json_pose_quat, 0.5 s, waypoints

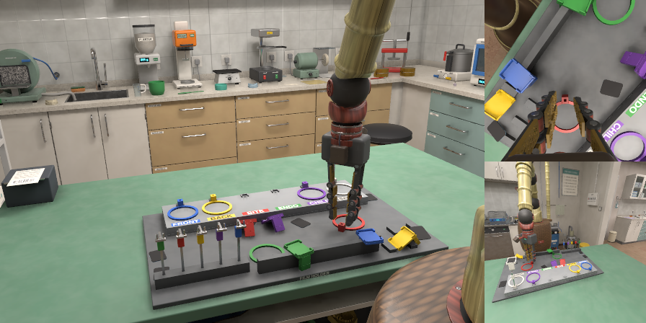R 534 -176 57, -2 1 -100, 88 48 -1, 30. Base. Camera -114 394 483, 84 -42 -34, -46 -89 -3
{"arm": {"position": [0.534, -0.176, 0.057], "rotation": [0.011, -0.510, -0.860, 0.000], "gripper": 0.030}, "base": [0.000, 0.000, 0.000]}

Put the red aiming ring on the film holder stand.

{"arm": {"position": [0.533, -0.176, 0.037], "rotation": [-0.001, -0.510, -0.860, -0.001], "gripper": 0.009}}
